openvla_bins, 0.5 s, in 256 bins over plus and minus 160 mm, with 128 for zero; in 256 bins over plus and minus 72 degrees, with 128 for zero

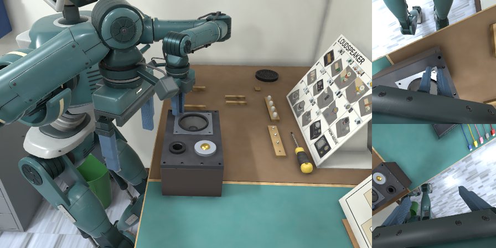R -95 31 564, 0 82 57, -38 53 -76, 110. L -24 -42 984, 0 83 56, 62 -44 65, 14. Base. Camera 656, 0 -82 -57

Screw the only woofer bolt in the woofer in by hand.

128 128 128 128 128 128 255 128 128 128 127 41 70 32 128 128 128
